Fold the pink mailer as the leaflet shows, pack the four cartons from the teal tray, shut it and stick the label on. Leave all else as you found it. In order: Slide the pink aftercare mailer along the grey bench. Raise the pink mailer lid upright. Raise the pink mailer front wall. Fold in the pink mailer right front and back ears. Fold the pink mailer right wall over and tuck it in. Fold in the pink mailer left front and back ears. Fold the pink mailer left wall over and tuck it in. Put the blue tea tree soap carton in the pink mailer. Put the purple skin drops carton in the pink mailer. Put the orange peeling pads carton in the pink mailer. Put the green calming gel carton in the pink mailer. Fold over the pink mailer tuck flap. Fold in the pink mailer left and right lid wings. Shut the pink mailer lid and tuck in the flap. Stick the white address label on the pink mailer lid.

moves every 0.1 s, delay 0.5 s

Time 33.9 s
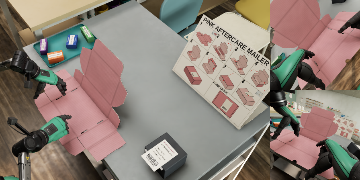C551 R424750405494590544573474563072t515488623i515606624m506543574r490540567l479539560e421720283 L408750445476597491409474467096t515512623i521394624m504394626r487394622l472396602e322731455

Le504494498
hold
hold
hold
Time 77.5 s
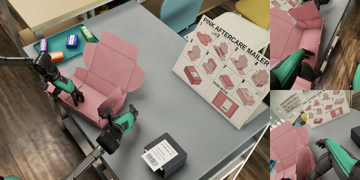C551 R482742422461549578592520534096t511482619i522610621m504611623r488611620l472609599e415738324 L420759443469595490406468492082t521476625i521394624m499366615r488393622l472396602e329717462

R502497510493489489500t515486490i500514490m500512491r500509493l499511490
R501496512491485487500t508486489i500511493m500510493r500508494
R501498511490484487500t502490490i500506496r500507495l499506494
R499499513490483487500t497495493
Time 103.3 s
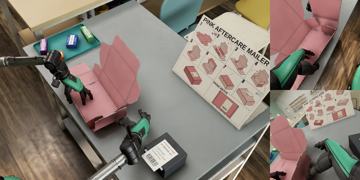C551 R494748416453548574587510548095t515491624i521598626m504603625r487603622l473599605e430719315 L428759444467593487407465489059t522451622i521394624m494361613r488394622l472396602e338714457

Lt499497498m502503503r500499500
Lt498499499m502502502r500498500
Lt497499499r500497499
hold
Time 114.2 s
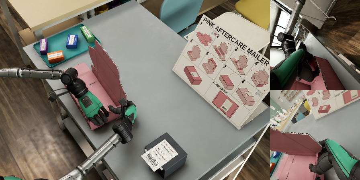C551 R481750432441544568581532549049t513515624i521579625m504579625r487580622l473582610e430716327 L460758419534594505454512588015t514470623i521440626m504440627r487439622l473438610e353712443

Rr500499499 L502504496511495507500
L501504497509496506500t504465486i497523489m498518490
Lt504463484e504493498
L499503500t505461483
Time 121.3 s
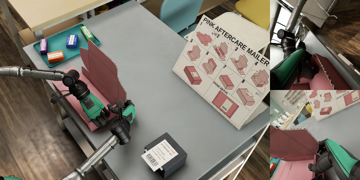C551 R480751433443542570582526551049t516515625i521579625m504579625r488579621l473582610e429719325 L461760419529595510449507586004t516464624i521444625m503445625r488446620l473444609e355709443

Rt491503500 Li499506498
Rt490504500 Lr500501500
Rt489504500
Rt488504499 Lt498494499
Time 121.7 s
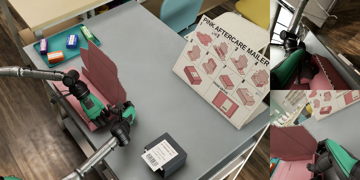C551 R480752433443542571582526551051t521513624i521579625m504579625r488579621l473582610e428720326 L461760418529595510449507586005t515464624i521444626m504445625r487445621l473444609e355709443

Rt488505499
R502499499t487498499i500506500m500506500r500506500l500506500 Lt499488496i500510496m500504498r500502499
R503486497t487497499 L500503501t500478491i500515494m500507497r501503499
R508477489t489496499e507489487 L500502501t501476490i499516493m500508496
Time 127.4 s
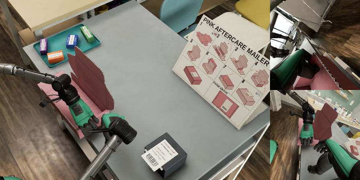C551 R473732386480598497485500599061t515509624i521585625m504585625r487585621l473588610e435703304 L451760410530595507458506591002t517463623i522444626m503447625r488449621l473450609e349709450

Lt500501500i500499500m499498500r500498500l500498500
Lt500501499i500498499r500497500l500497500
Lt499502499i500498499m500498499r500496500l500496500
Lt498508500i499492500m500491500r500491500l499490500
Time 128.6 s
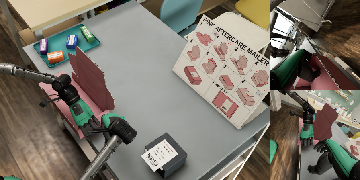C551 R473732386480598497485500599061t515509624i521585625m504585625r487585621l473588610e435703304 L451760410530595508458506591024t516473624i521434626m504435625r488435621l472434609e349709450

hold
L499477500t500506500i500495499m500494500r500494500l500494500
L497454500t500511500i500489499m500488500r500488500l500488500
L493445502498497502500t500516500i500485500m500484500r500484500l501486500e497475514
L489451507494492505500t500514500i500486500m500486500r500486500l501489501e493478515
L482467518489483509500e483487520
L475483527485476513500i500496500e473495524
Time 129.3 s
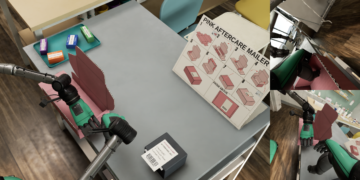C551 R473732386479598497485500599061t515509624i521585625m504585625r487585621l473588610e435703304 L451757410530595507458506591026t515474624i521433625m504433625r488432622l472430609e349708451

L471493531483472515500l500498499e468500524
R497500504500498499500 L470494532482472515500e466499522
R485507523501487494500 L470495531482472515500
R472516545501475489500 L469496531483472515500
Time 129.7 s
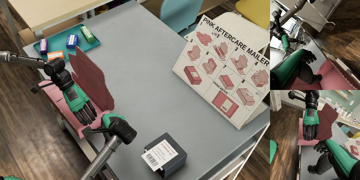C551 R473732385480598497485500599061t515509624i521585625m504585625r487585621l473588610e435703304 L446737414523597503446510583060t515490624i521416625m504415625r487415622l473414610e345699458

R465519556502472487500 L468498534484471514500
R463517556502475488500e498504540 L466499537485469512500
R463514552501483491500e497502536 L463503538488467509500
R465511547501491495500 L459506540492466506500
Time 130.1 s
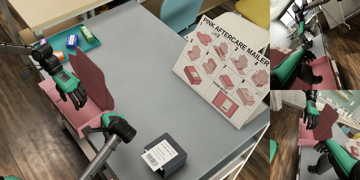C551 R472732387481598497481500598061t515509624i521585625m504585625r487585621l473588610e435703305 L434734425506599485417513555062t515492624i521415625m504414625r487414622l473413609e334699466

R468517541 L456511542497465504500e438488506
R472526535501499500500 L456513543501464502500
R482540522 L456514543502464501500
R492548510 L459514540501467501500
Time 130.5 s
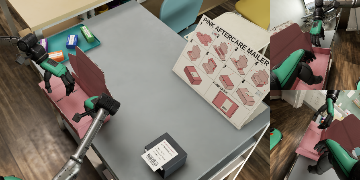C551 R456741413501600495444505583061t515509624i521585625m504585625r487585621l473588610e434706325 L418734441502592462400503503063t515492624i521414625m504414625r487414622l473412609e309698474

R499542502 L475508525501479501500
R500528499
R501513499
R501511498 L502501500
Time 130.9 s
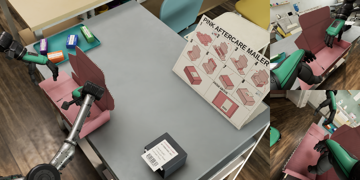C551 R445752428503600495441506581061t515509624i521585625m504585625r487585621l473588610e430711336 L399739460519592466412501452062t515492624i521415625m504414625r487414622l473412609e283694475

hold
hold
Ri500502501m500502501
L501500501
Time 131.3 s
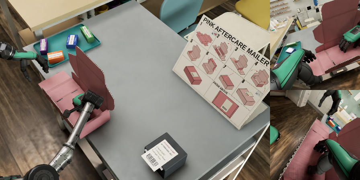C551 R444763429503600497441504581060t515509624i521584625m504584625r487585621l473588610e428715336 L392741466525593471423501436062t515492624i521415625m504414625r487414622l473412609e276693473

Ri500503501m500503501 L501501502
L502501503
Rm500503501
Ri500504500
Rm500504501
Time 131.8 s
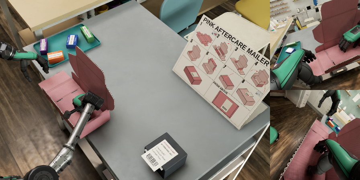C551 R444763429502600498441502581059t515509624i521583625m504583625r487585621l473588610e428716336 L392741466524593471423500437062t515492624i521415625m504414625r487414622l473412609e277693473

hold
Lt500501500i500499500m500501500l500500501
Ri500504500 Lt500505501i499494501m500511498r500507499l500501501
Rm500504501 Lt500512500i496487500m501533480r501527489l502519501
Lt500516499i495484499m502538461r502543466l506543486
Lt500514498i496487498m502525457r502535451l506545462
Ri500505500m500505501 Lr501515460l503525453
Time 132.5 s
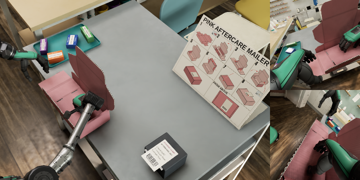C551 R444763429502600498441502581060t515509624i521584625m504584625r487585621l473588610e428716336 L392741467524593471423500437063t515492624i521414625m504414625r487414622l473412609e277693473

Lt500504499i499498499r501502480l500504468
Ri499505500 Lm500501496l500499490
Ll501500498
Lr500500499l501500498
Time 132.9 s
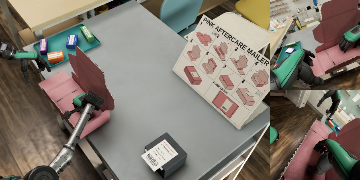C551 R444763429502600498441502581060t515509624i521584625m504584625r487585621l473588610e428716336 L393741467524593471423500437066t515506624i517398625m505453594r489453597l477448602e277693473

Ll500499497
Ll500500499
Ll500500499
hold
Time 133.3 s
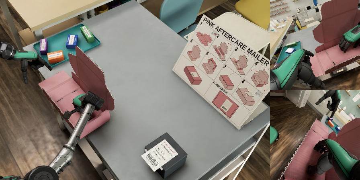C551 R444763429502600498441503581060t515509625i521584625m504585625r487585621l473588610e428716336 L393741467524593471423501437072t515512623i515394624m506457575r490460567l478462562e277693473

Ri499505501
Rm500505502
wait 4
Ri500505499
hold
hold
Ri500504500
hold
Ri500503500
hold
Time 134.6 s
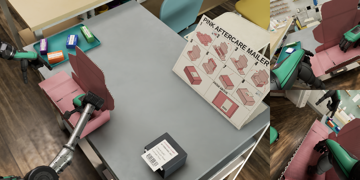C551 R444763429502600498441502581061t515509624i521585626m504585625r487585621l473588610e428716336 L392741467524593471423501437072t515513623i515394624m506457574r490460566l479461559e277693473

hold
Ri500502500
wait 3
Ri500501501
hold
hold
Ri500501500m499506501
hold
Ri500500499
hold
L501503501t500493502i500508502
Ri500499501 L505520500t500487502i500514502
L511539499499499500500t500485500i499517496
Rm499506502 L515540495493499495500t500489497i500512493
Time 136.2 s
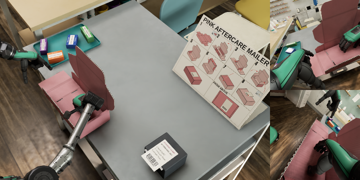C551 R444763429502600498441502581061t515509625i521586625m504585625r487585621l473588610e428716336 L392741467524593471423501437072t515513623i515394624m506457574r490460566l479461559e277693473

L517529491487500490500t500492493i500504495
Ri501499500 L517516488483500486500i500500497
Ri501498500m499507502 L517508487481500484500t500493501i500506500
L523502498485498487500t502500499i500500499e511507500
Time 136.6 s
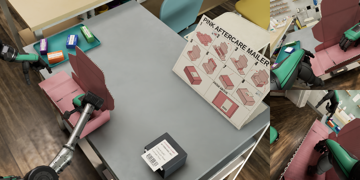C551 R444763429502600498441503581061t515509624i521586625m504584625r487585621l473588610e428716336 L394749466524593471423500436052t515500625i515410625m506457574r490460566l479461559e279696473

L531499509492496493500t499501498
L536498508497490497500
L536499502499483499500t500499498i500499500e525530494
Rm499508502 L532499491499482499500
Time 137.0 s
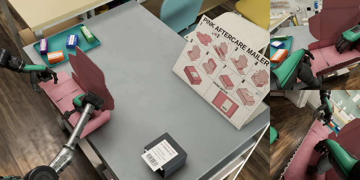C551 R444763429502600498441502581061t515509625i521586625m504584625r487585621l473588610e428716336 L401757461537580454423500437041t515492619i515415619m506457574r490460566l479461559e281700473

L525500481500485499500t502499499
L508499496501494500500
Ri501498501 L488500526501504501500
Rm499508502 L478500542506510506500
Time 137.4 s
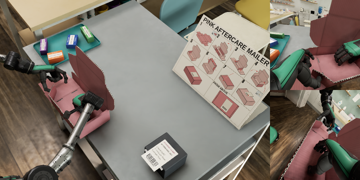C551 R444763429502600498441503581060t515509624i521585625m504584625r487585621l473588610e428715336 L416757462551571452432500427042t513493617i515414618m506457574r490460566l479461559e291708472

L479499541513512513500t501500501
Ri501497500 L484499535517513518500t500500501
L488500530518512519500
Ri500497500 L492501521513509513500
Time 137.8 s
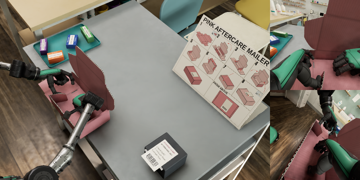C551 R444763429502600499441502581061t515509624i521586625m504585625r487585621l473588610e428715336 L420756462555571457438500421041t515491616i515414618m506457574r490460566l479461559e294712471

L497501509506504506500
hold
hold
L501501501
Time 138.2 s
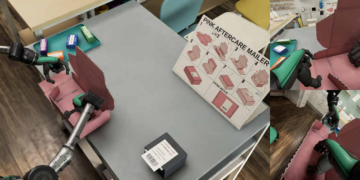C551 R444763429502600499442502581061t515509624i521585626m504585625r487585621l473588610e428715336 L411757478530590467425501434041t515492617i515414618m506457574r490460566l479461559e293703474

hold
Rm499509502
Ri500496500 L501502501
Rm499509501
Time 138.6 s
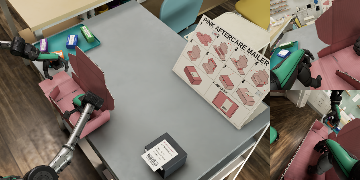C551 R444763429502600499442502581061t515509624i521585626m504585625r487585621l473588610e428715336 L409757480524593471423500436041t515491617i515414618m506457574r490460566l479461559e294702475

hold
Ri500496499
L502501501
L512501505497501498500
L525502510493503495500
Ri500497501 L526503506488505492500
L518503496484507489500
Ri500498501m499509502 L510502488483508487500
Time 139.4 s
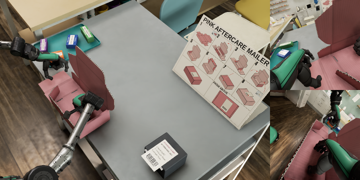C551 R444763429502600498442503581061t515509625i521584625m504585625r487585621l473588610e428716336 L409757480524593471423500436041t515491617i515414618m506457574r490460566l479461559e294702474

Rm499508502 L506502482484508488500e499516495
L498501477489504492500e491508498
L488500473495499497500e479497502
Ri500499500 L489502470499494500500
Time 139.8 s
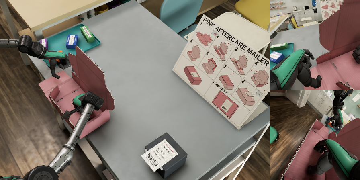C551 R444763429502600498441502581060t515509624i521584625m504585625r487585621l473588610e428715336 L419757481531583454418499442041t515491617i515414618m506457574r490460566l479461559e301706473

L498503471499490501500i500502500
Rm500508502 L504501476499490500500
Ri500500501 L504501486499494500500
L502501495i501502500
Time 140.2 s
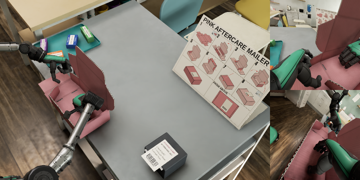C551 R444763429502600498441502581060t515509624i521583625m504585625r487585621l473588610e428716336 L419757473538571441415501447042t515491617i515413618m506457574r490460566l479461559e300710472

L501501499500500500500
Rm500507502 Li501503500
Ri500501500 L501501501t501501500
L502501500t501504504i501498507
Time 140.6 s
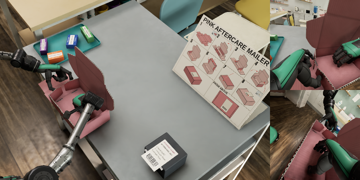C551 R444763429502600499441502581060t515509624i521583625m504585625r487585621l473588610e428716336 L418757461545571445423500436041t515491617i514413618m506457574r490460566l479461559e294707473

Ri500501499 L506500497t500511507i501492508
Rm500506501 L509499494t500515506i502488506
L511499492t498515501i502489501
Ri500502500 L511499492t503511498i503490498
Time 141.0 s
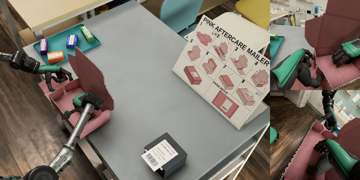C551 R444763429502600499441502581060t515509624i521584626m504586626r487585621l473588610e428716336 L418757461545571446423500436041t515492617i515415618m506457574r490460566l479461559e294707473

L510499492t504509497i502491497
L508499492t506507498i502491497
L508500492i501491496
L508501492t504502499i500490496
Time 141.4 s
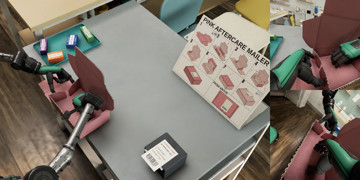C551 R444763429502600499441503581060t515509624i521584625m504585625r487585621l473588610e428716336 L420756459545571446423500436061t512506624i515404627m506457574r490460566l479461559e296708473

Ri499502500 L507501493t503500499i500491496
L507501494t504499500i500491496
Ri499502501m499505503 L507501494t502498501
L507501494t501498501i500493497
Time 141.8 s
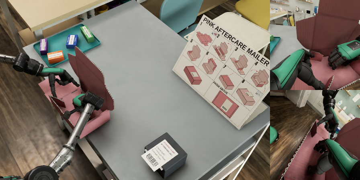C551 R444763429502600498442503581061t515509625i521584625m504586625r487585621l473588610e428716336 L423756455545571446423500436071t515513622i517399625m506457574r490460566l479461559e299710473

L506501496t499498501i500493497
Rm500505502 L505501498t499499500
L504501498i500492497
L504502498
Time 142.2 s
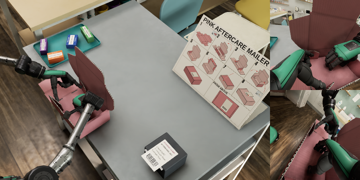C551 R444763429502600498441503581061t515509625i521584625m504586625r487585621l473588610e428716336 L426756452545571445423500437071t519512622i516395624m506457574r490460566l479461559e301711472

Lt502501500
Lt499501499
Ri500503499m501505501 Lt501502499
Lt501501499
